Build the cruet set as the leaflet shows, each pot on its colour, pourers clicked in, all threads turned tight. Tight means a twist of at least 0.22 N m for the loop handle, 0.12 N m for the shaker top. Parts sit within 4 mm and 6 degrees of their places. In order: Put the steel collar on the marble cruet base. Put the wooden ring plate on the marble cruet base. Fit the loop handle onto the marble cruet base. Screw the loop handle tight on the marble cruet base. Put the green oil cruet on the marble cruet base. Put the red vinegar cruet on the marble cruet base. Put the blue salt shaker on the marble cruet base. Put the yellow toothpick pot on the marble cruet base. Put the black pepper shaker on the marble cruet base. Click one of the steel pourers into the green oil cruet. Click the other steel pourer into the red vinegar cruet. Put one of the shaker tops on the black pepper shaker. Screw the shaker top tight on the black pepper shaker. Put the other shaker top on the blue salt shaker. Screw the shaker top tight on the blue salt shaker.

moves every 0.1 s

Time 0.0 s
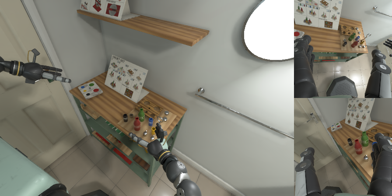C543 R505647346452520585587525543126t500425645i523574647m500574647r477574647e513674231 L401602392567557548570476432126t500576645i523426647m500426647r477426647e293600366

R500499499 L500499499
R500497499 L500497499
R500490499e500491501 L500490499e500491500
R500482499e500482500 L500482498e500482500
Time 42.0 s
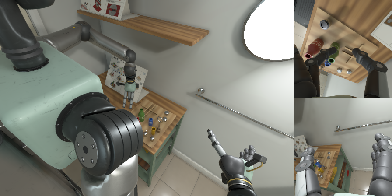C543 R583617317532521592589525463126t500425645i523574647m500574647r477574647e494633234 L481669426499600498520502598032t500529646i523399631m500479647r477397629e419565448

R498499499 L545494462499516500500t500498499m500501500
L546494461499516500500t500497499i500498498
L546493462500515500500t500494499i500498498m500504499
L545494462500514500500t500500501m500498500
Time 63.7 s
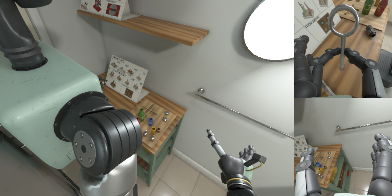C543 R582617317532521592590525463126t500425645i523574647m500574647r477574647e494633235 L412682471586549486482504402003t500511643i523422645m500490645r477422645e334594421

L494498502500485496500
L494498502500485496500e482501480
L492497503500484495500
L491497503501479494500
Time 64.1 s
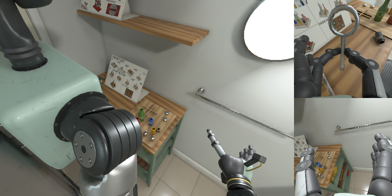C543 R582617317532521592589525463126t500425645i523574647m500574647r477574647e495633235 L410681473590543506505504400003t500511643i523422645m500490645r477422645e326595411

L489497504501475494500
L487496505501472494500
L485495507503467493500
L484495508505462493500e494535436
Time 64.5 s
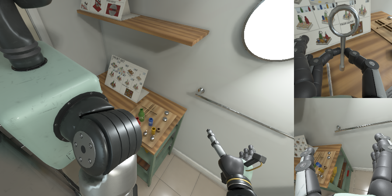C543 R582617317532521592589525463126t500425645i523574647m500574647r477574647e495633235 L404679477583535544546505411003t500510643i523422645m500490645r477422645e320603390

L483495510505459493500e505540436
L484495512505458494500e518546440
L484496513506459496500e532552448
L485496515506459497500e546555458
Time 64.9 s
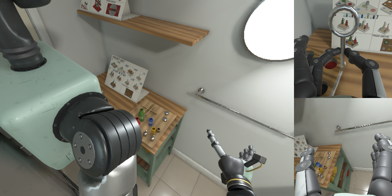C543 R582617316532521592589525463126t500425645i523574647m500574647r477574647e495633235 L394677483543524587589505455003t500510643i523422645m500490645r477422645e327622365

L484497518505458498500e561557470
L483498520504459499500e573554486
L481500523503461500500e579548503
L481501523501466500500e573536516
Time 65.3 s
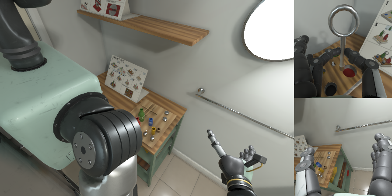C543 R582617316532521592589525463126t500425645i523574647m500574647r477574647e495633235 L382676491485517597599505515003t500510643i523422645m500490645r477422645e356644360

L484502520500479500500
L488501515500491500500
L493500508
hold
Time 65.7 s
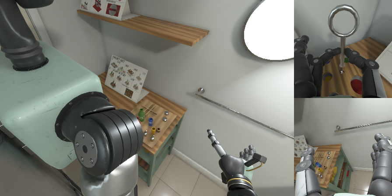C543 R583617317532521592589525463126t500425645i523574647m500574647r477574647e495633235 L375677497466517592594504534003t500510643i523422645m500490645r477422645e367648366

hold
hold
hold
hold
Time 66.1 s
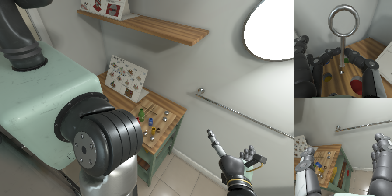C543 R583617317532521592589525463126t500425645i523574647m500574647r477574647e495633235 L376677497466517592594504534003t500510643i523422645m500490645r477422645e367648366

L500499500
L501499500
hold
hold
hold
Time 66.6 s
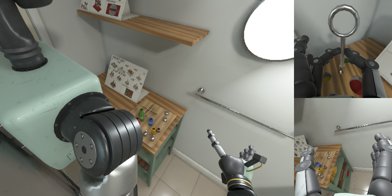C543 R583617317532521592589525463126t500425645i523574647m500574647r477574647e495633235 L376676497466517593594504534003t500510643i523422645m500490645r477422645e367649366

L498501500
L497503501
L497504502
L498505501
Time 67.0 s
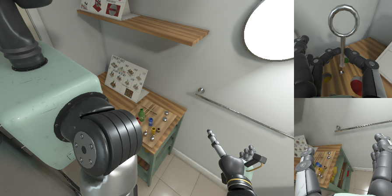C543 R582617317532521592589525463126t500425645i523574647m500574647r477574647e495633235 L375678498466517593594504534003t500510643i523422645m500490645r477422645e367649367

L499505500
L499505499
L500505499
L500505500
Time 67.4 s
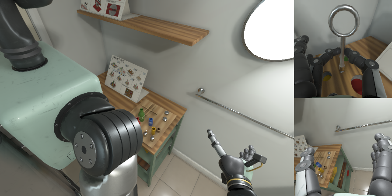C543 R582617317532521592589525463126t500425645i523574647m500574647r477574647e495633235 L375681498466517593594505534003t500510643i523422645m500490645r477422645e368649367

L500505500
L499505500
L499504499
L499499500
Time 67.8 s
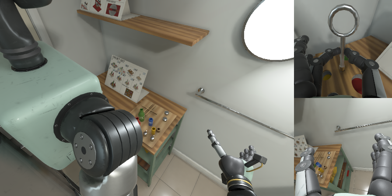C543 R582617316532521592589525463126t500425645i523574647m500574647r477574647e495633235 L375682498466517593594504534003t500510643i523422645m500490646r477422645e369649367

L500499500
hold
hold
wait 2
L500501500500505500500
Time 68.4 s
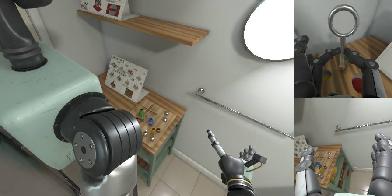C543 R582617317532521592589525463126t500425645i523574647m500574647r477574647e495633235 L375682498466517592594505534003t500510643i523422645m500490646r477422645e369649367

L499501500500510500500
L497501500500514500500
L497501500500517500500
L496501500499519500500
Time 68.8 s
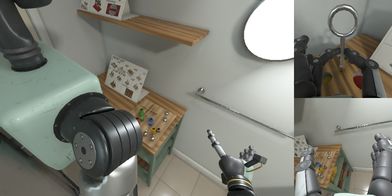C543 R582617316532521592589525463126t500425645i523574647m500574647r477574647e495633235 L375682498484517597599505515003t500510643i523422645m500490646r477422645e356644364

L496501500499520500500
L496501500500521500500e459474508
L496501500500521500500e463473512
L496501500500521500500e469473515
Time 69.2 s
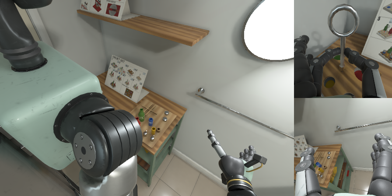C543 R582617316532521592589525463126t500425645i523574647m500574647r477574647e495633235 L375682498514517597599505485003t500510644i523422645m500490645r477422645e339634366

L496501500500521500500
L495501501499521500500
L496501501499519500500t500481490m500531482
L497501500500511500500t500493497m500511495
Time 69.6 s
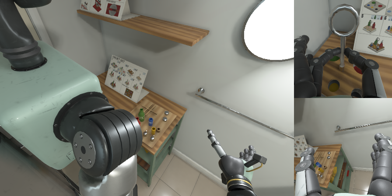C543 R582617316532521592589525463126t500425645i523574647m500574647r477574647e494633235 L374682498543518589589504456003t500510644i523422645m500490646r477422645e330624373

L497501500t500501500m500500501
L498501500m500499500
Lt500500499
Lt500500499m500499499
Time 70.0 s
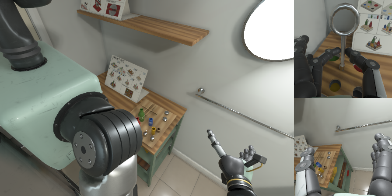C543 R582617316532521592589525463126t500425645i523574647m500574647r477574647e495633235 L374682498546518587588504453008t500513644i523422645m500488646r477422645e329623374

Lt500502499m500497499
hold
Lm500498500
hold
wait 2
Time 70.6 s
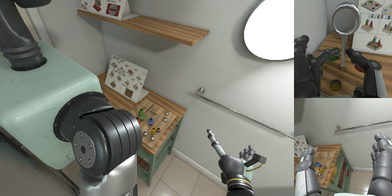C543 R582617317532521592589525463126t500425645i523574647m500574647r477574647e495633235 L374682498546518587588504453013t500516644i523422645m500485645r477422645e329623374

L497498494
L492496487
L488495481i500494497r500494497
L489495477501501500500t500501501i500486492m500499501r500487493
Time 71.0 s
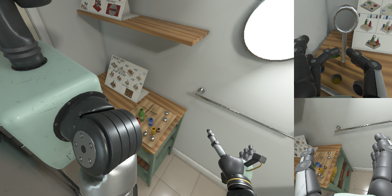C543 R582617317532521592589525463126t500425645i523574647m500574647r477574647e495633235 L371681493546518587588504453012t500515644i523422645m500485645r477422645e327621370

L499499473504504500500t500502501i500486492r500486492
L510503469507508501500t500505501i500487492m500496501r500487492e497499488
L519506463510512501500t500508501i500489492m500493500r500489492e499501491
L524506458512515501500t500510500i500491493m500490500r500491494e501502492
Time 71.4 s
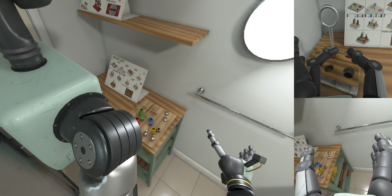C543 R582617316532521592589525463126t500425645i523574647m500574647r477574647e495633235 L375682479555511583582511444019t500519645i523406636m500482647r477406635e325620364

L528505460512516501500t500512500i500492494m500489500r500493495e503503498
L531503464511518500500t500512500m500488500r500495496
L533502471510519500500t500512500m500489500
L535502476510521500500
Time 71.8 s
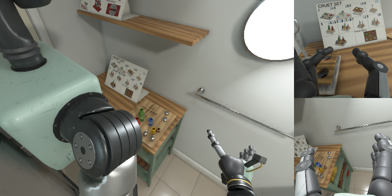C543 R582617316532521592589525463126t500425645i523574647m500574647r477574647e495633235 L389683464574499567565523428045t500532645i523397629m500469647r477399631e326621365

L542501482510526501500r500497497
L549499485511530502500
L552497487510534502500
L550496487508536503500
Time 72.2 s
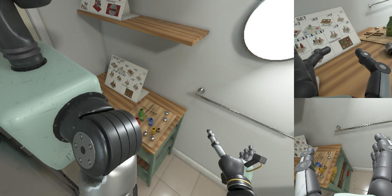C543 R582617316532521592589525463126t500425645i523574647m500574647r477574647e495633235 L410683456595493530530537412054t500536645i523398629m500465646r477400631e330621385

L544493489506534504500
L538492489504531505500
L533491489502526505500
L530491489501523505500
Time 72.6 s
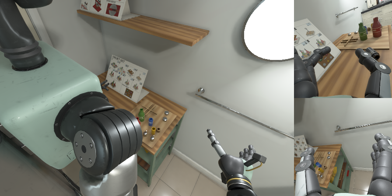C543 R582617317532521592589525463126t500425645i523574647m500574647r477574647e495633235 L428681451599498485487543411054t500537645i523398629m500465646r477400631e338614410

L528490488500521506500
L526488491500520507500
L524486494500518508500
L518482504501515510500
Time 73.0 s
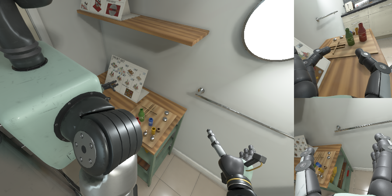C543 R582617317532521592589525463126t500425645i523574647m500574647r477574647e495633235 L439677447590506457458539418054t500537645i523398629m500465646r477400631e349607426

L512480511502513511500
L507478517503511513500
L502477521504509515500
L496477525504507517500
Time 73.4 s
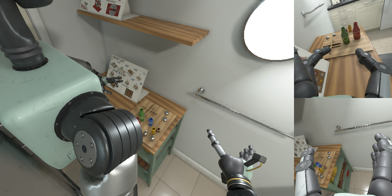C543 R582617317532521592589525463126t500425645i523574647m500574647r477574647e494633235 L442669454579523443439531427054t500537645i523398629m500465646r477400631e357593438

L488481526504504519500
L479487525505501521500
L468491527507498525500
L459492533510496530500
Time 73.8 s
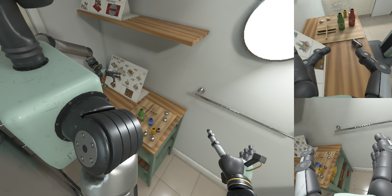C543 R582617317532521592589525463126t500425645i523574647m500574647r477574647e494633235 L432664466566550445430514429054t500537645i523398629m500465646r477400631e360579443

L455492534512495532500
L454490534513494531500
L451488533514493529500e494475500
L450488531515492527500e489478497
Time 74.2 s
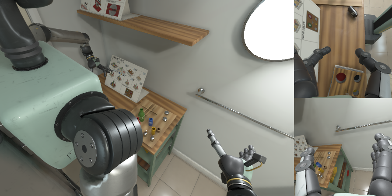C543 R582617317532521592589525463126t500425645i523574647m500574647r477574647e494633235 L411661480540583461436494423054t500537645i523398629m500465646r477400631e358567444

L450489530516491524500
L449490530517490522500
L452492528517490519500
L455494527516491516500
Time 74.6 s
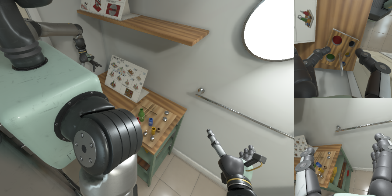C543 R582617317532521592589525463126t500425645i523574647m500574647r477574647e494633235 L388657492513598485451493413054t500537645i523398629m500465646r477400631e350563440

L465496522513492512500
L476498515510494509500
L487498508506497505500
hold
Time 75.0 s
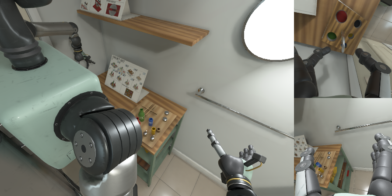C543 R582617317532521592589525463126t500425645i523574647m500574647r477574647e494633235 L375656499500600499459499409054t500537645i523398629m500465646r477400631e346563437

L500499500
hold
L500499499
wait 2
L499498497
hold
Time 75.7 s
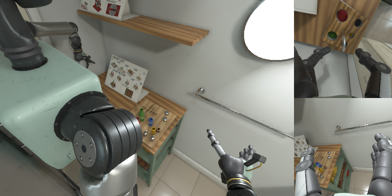C543 R582617317532521592589525463126t500425645i523574647m500574647r477574647e494633235 L375656499500600499459499409054t500537645i523398629m500465646r477400631e346563437

hold
L500499499
hold
L500502500
L500511503
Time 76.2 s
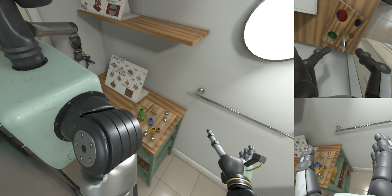C543 R582617317532521592589525463126t500425645i523574647m500574647r477574647e494633235 L375656499500600499459499409054t500537645i523398629m500465646r477400631e346563437

L501518505
L501519505
L501515504
L501510502
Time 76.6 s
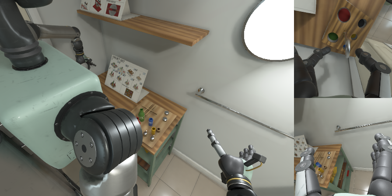C543 R582617317532521592589525463126t500425645i523574647m500574647r477574647e494633235 L376664502500600499459499409054t500537645i523398629m500465646r477400631e350565439

L499505502
L493502505
L490500510e508497505
L493499517501499500500
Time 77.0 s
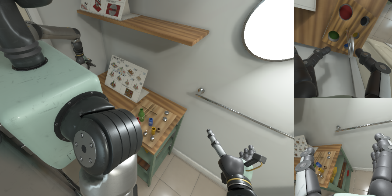C543 R582617317532521592589525463126t500425645i523574647m500574647r477574647e494633235 L373666504500600499459499409054t500537645i523398629m500465646r477400631e352565441

L501498523
L512499520
L522499514t500498500
L526499502t500497500
